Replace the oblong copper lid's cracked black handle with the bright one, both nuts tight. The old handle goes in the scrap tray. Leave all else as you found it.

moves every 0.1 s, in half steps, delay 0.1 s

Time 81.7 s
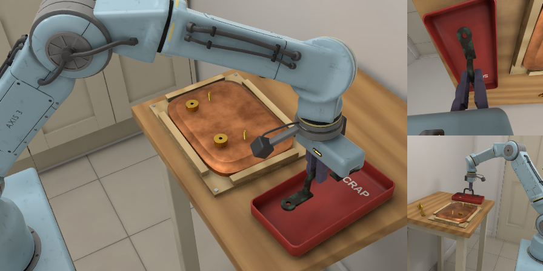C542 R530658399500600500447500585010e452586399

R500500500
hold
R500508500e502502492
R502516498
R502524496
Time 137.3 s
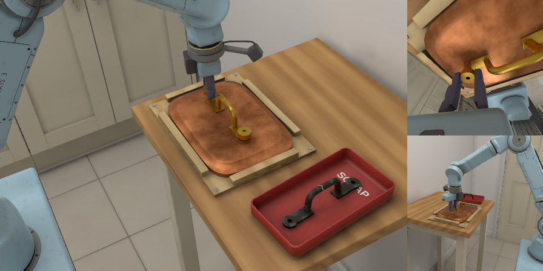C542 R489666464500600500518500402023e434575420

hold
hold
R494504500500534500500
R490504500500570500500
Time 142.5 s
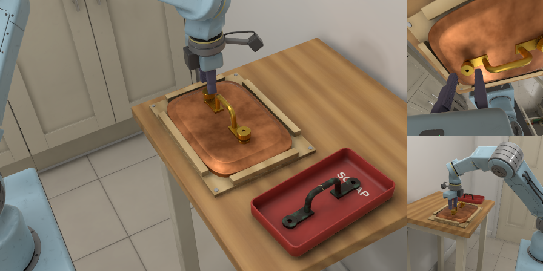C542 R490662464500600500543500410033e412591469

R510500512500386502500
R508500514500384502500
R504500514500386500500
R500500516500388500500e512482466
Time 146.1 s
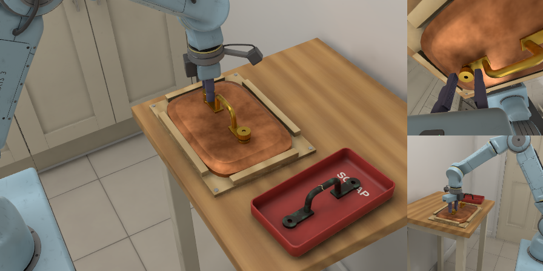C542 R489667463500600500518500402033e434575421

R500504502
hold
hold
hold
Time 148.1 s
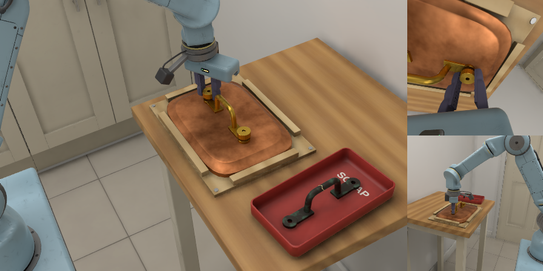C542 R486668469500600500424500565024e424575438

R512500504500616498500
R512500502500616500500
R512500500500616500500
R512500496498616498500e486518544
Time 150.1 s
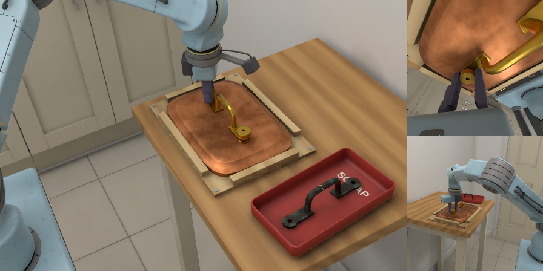C542 R488668464500600501483501401024e410605482

R500500498500500500508
R500500500500500500500
hold
R500496498
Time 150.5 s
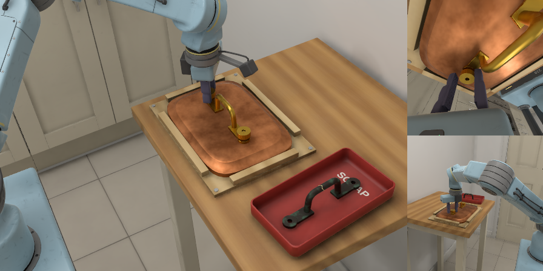C542 R488668464500600501478501402032e409606483

R500484496
R498476494
R498484496
R500496498
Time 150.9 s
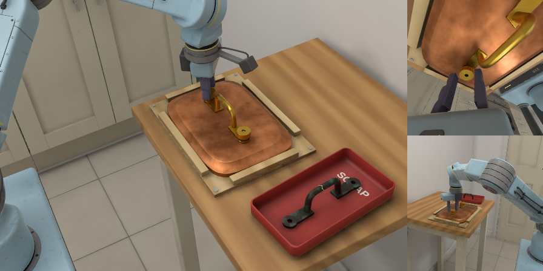C542 R488665463500600500478500402032e409604482

hold
hold
R506492500500466500500
R512484502500428500500
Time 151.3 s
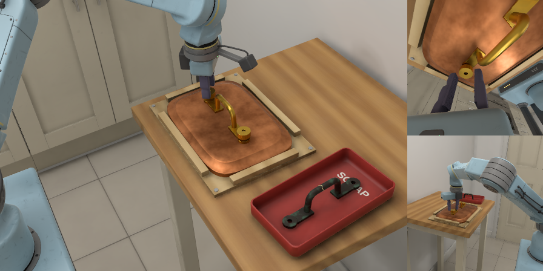C542 R488665463500600500478500402032e409604481

R514484502500404502500
R514492506500392502500
R514498506500388500500
R512498510500388500500
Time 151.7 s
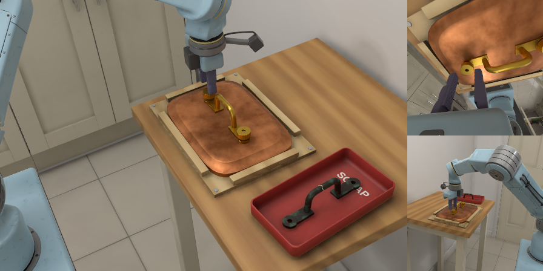C542 R490662464499600500544500410032e412593472

R510500514500388502500
R508500514500386502500
R504500516500386502500
R500498516500386500500
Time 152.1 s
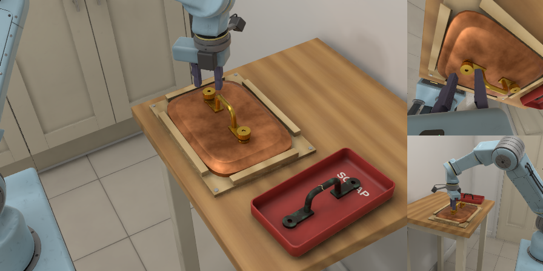C542 R492662466500600500597500475032e416585461

R496500516500386500500
R492500514500386502500e510484468
R490500512500386502500
R488500510500388500500
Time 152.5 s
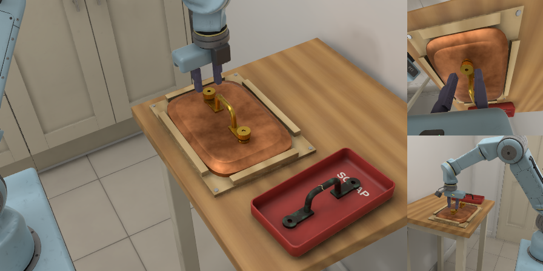C542 R492662470500600500582500558032e419581452

R486500506500386500500
R486500506500386502500
R486500502500388502500
R484500498500388500500
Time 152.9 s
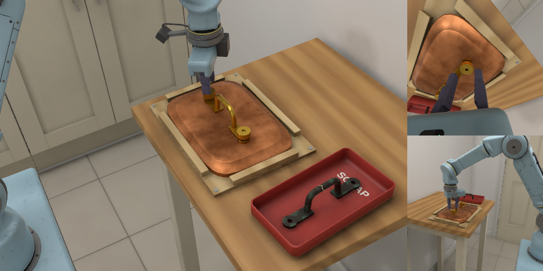C542 R489662471500600500509500600032e420577444

R484500494500386500500
R486500490500388500500e502488472
R488500488500388500500
R492500488500390500500
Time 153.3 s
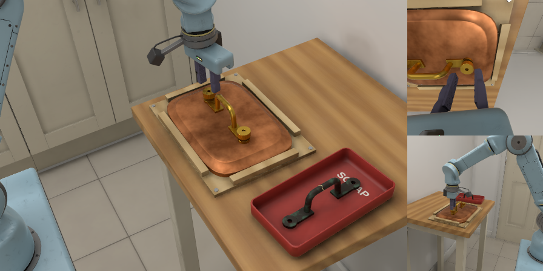C542 R486662470500600500431500572032e421574437

R496500486500394500500
R498500486500396500500
R500500486500396500500
R504500486500396500500
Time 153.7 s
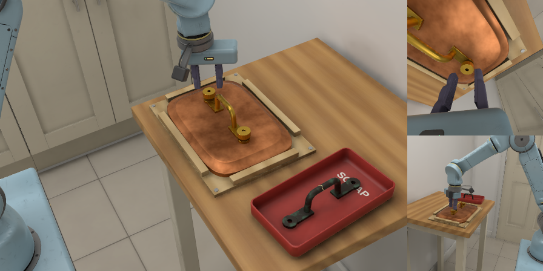C542 R484662467500600500400500499032e423572431

R506500486500396500500
R508500488500396500500
R510500490500396500500
R512502492500398500500e516504486
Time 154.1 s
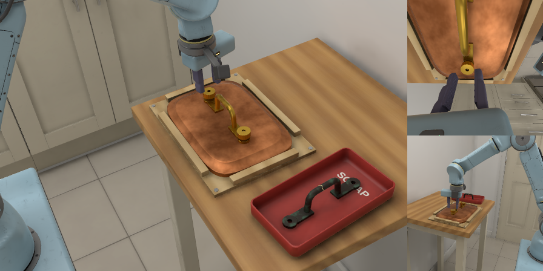C542 R486662464500600500430500428032e426572425

R514504494500398502500e518506488
R512506498500404500500
R512508500500422500500
R506506500500456500500
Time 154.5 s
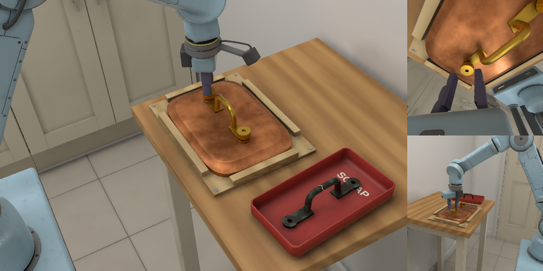C542 R488663463500600500498500400032e430573422

hold
hold
hold
R500512500
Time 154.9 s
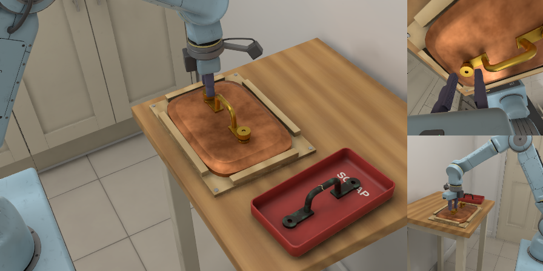C542 R489664463500600500518500402032e432574421

R498524502
R498524504
R498514506500500500482
R500508504
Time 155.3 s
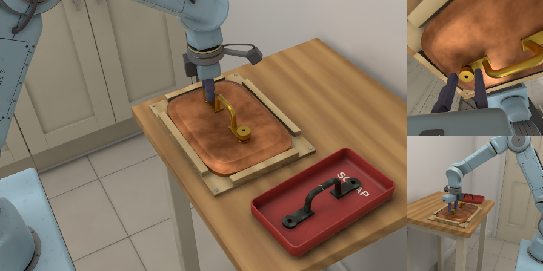C542 R489667464500600500518500402032e433575422

hold
hold
hold
hold
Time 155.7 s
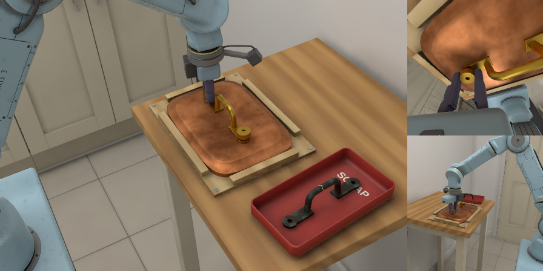C542 R489668464500600500518500402024e434575422

R500502500500506500500
R496502500500534500500
R494502502500566500500
R490502504500588500500
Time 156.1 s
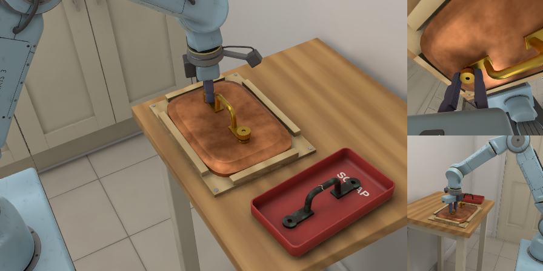C542 R488668464500600500507500400024e433575423

R490502504500600500500
R490502506500606500500
R492502508500606500500
R494502510500606500500
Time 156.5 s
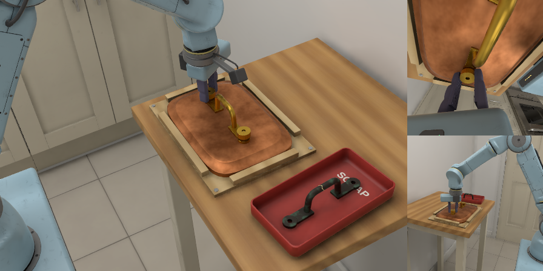C542 R486668465500600500440500420024e429574427

R496502510500604500500
R498502512500606500500
R500502512500610500500
R502502512500612498500
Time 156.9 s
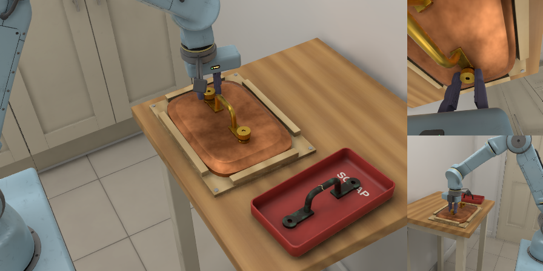C542 R485668467500600500401500487024e426574432

R504502512500612498500
R506502510500610500500
R508502508500612500500
R510502508500616500500
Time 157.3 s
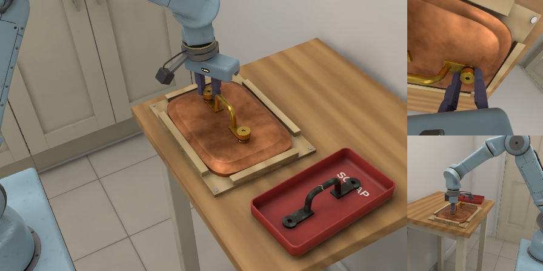C542 R486668469500600500423500564024e424575438

R510502504498616500500
R512502502500616500500e488516544
R512502500500616500500
R512502498500614498500
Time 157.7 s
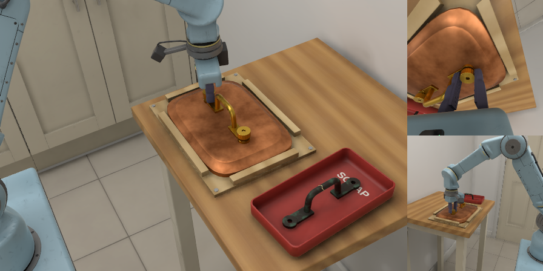C542 R488668470500600500501500600024e422578446

R510502496498614498500
R508502494500616500500
R508502492500616500500
R506502490500616500500
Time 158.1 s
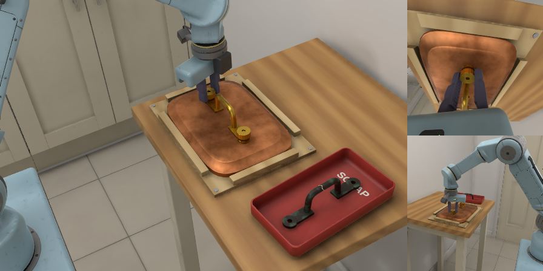C542 R491668469500600500577500564024e419582454

R502502490500614498500e484530546
R500502490500616498500e482534550
R498502490500616498500e482536550
R496502490500614498500
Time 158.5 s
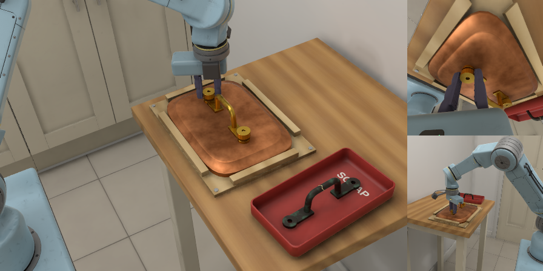C542 R491668467499600500598501482024e416588464

R494502492500614498500
R492502492500616498500
R490502496498616496500
R490502498498612496500
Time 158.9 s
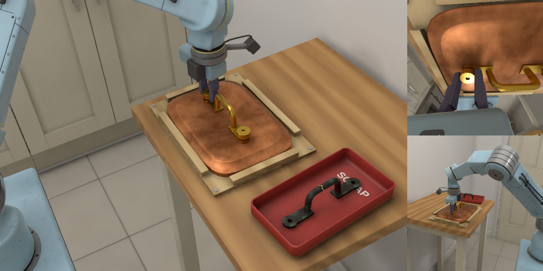C542 R490668465499600501550501414024e413596474

R492502500500592498500
R494502500500568498500
R498502500498534500500
R500502500498510500510
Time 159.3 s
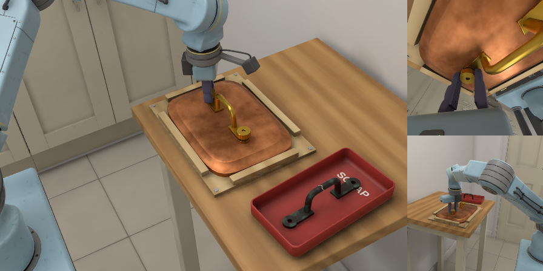C542 R488668464500600501483501401024e410606483

R500502500500502500509
R500500500500500500500
R500500500
R500496500
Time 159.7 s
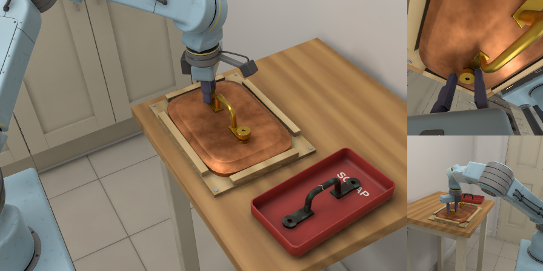C542 R488668464500600501478501402033e410607483

R500484496
R500476494
R500484494
hold
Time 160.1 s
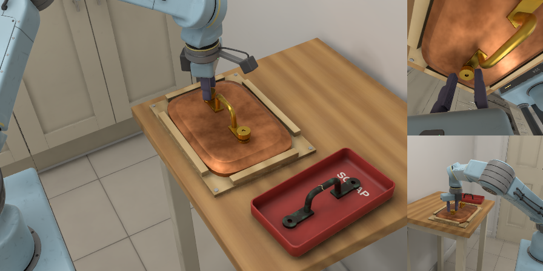C542 R488666464500600500478500402033e409605482

hold
R504492502500466500500
R508484502500428500500
R512486502500404500500
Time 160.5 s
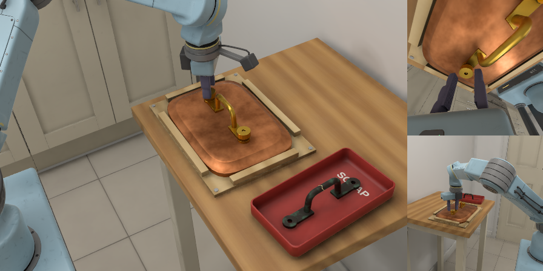C542 R488665464500600500488500401033e409603480

R514494504500392502500
R514496506500388502500
R514498510500386500500
R510500514500386500500
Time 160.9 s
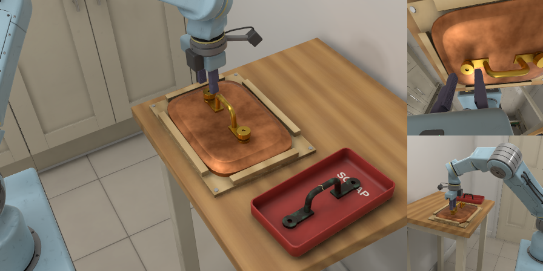C542 R491662464499600500561501421033e412592469

R508500514500386502500
R504500514500386502500
R500500516500386500500
R496500516500388500500e510480468
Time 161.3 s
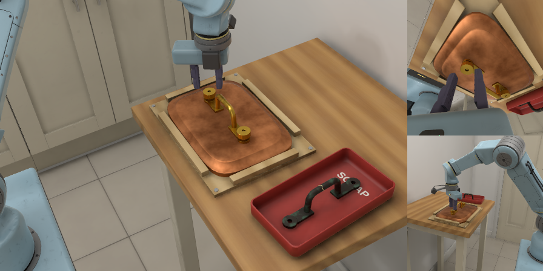C542 R493663467500600500600500497033e417584459

R494500514500386502500e508484470
R490500512498386502500
R488500510500386500500
R486500508500388500500
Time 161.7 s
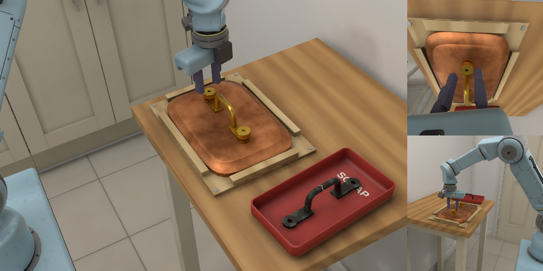C542 R491662470500600500568500574033e419580451

R484500504500386500500
R484500502500386502500
R484500498500388502500
R486500494500386500500
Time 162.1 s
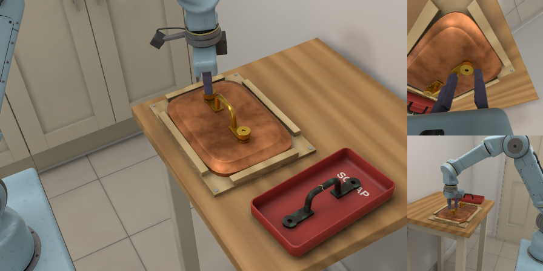C542 R488662471500600500488500599033e420576443

R486500492500386500500
R488500490500390500500
R492500488500392500500e504490474
R496498484500394500500e504492478
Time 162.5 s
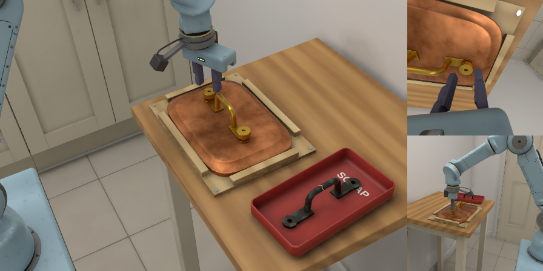C542 R485663470500600500417500556033e422574435

R498500486500394500500
R500500486500394500500
R502500486500396500500
R506500486500398500500
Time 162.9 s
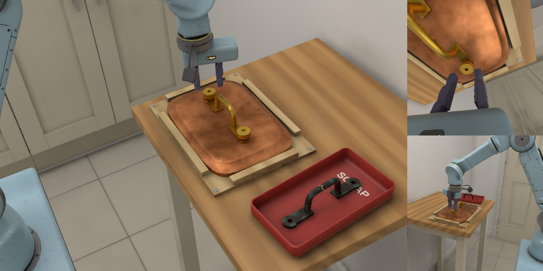C542 R484662467500600500402500479033e423572430

R508500488500398500500
R510500490500396502500
R512502492500396502500
R514506494500400500500
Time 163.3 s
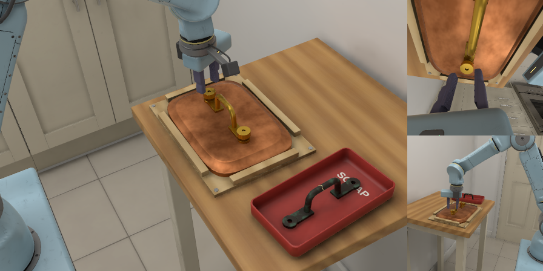C542 R486662464500600500446500416033e427572425

R512508498500408500500
R510508500500422500500
R506504500500456500500
R502500500500484500500
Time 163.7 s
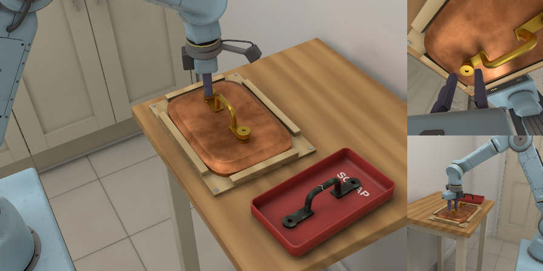C542 R488664463500600500511500401033e432574421

hold
hold
R500514500
R502526502502502500500e514508496
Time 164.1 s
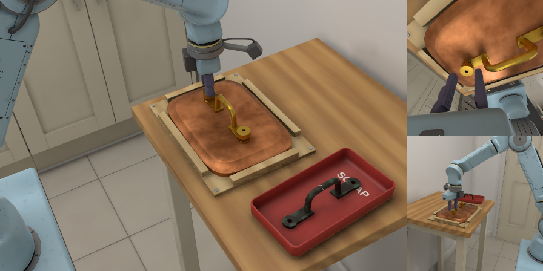C542 R489664463500600500518500402033e432574421

R500524504e516508494
R500514504500500500482e512506496
R498508504e506504498
hold
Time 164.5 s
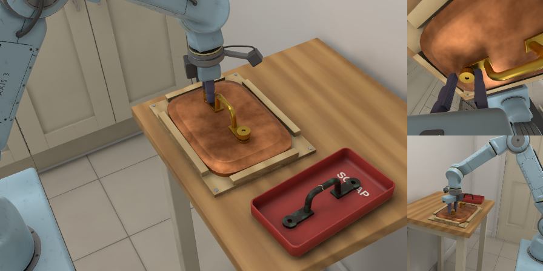C542 R489668464500600500518501402033e435575420

hold
hold
hold
R500500500500506500500
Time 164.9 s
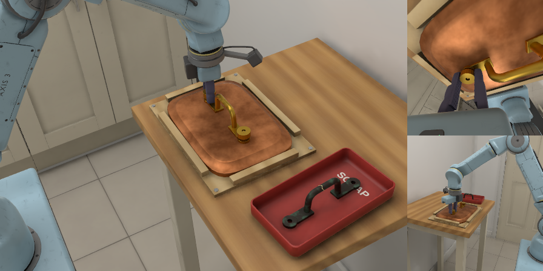C542 R489669464500600500518500402024e435576420

R496500500500534500500
R492500502500566500500
R490500504500590500500
R490500504500602500500
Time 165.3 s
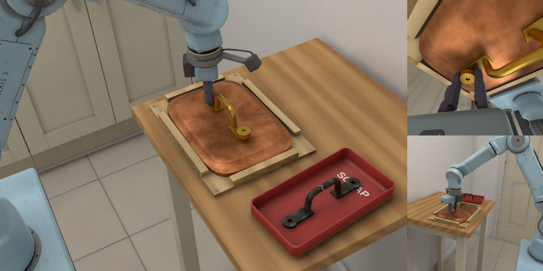C542 R488669464500600500492500400024e434575421

R490500506500606500500
R492500508500606500500
R494500510500606498500
R494500510500606498500
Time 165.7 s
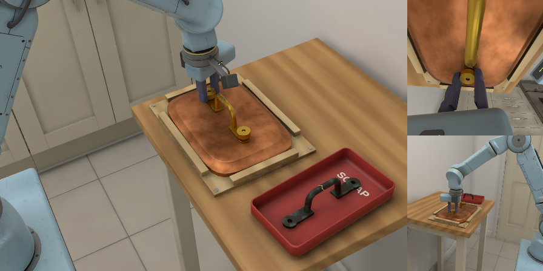C542 R486669465500600501424500435024e430574426

R496500512500608500500
R500500512500610500500
R502500512500610500500
R504500512500610500500
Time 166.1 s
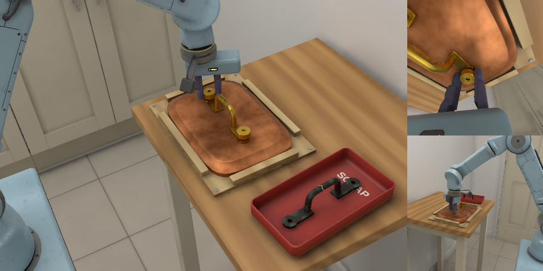C542 R485669468500600500401500511024e427574432

R506500510500612500500e486508540
R508500510498614500500e486510540
R510500508498616500500e490512538
R510500506500616498500
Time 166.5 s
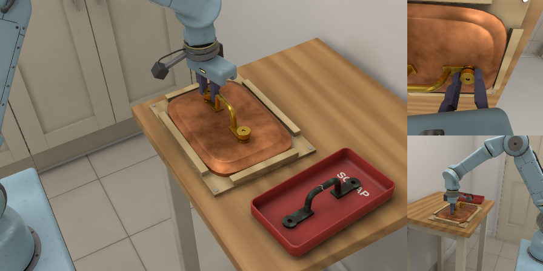C542 R487669470500600500443500582024e424576439

R512500502500618498500
R512500500500618500500
R512500498500618500500
R510500496500616500500
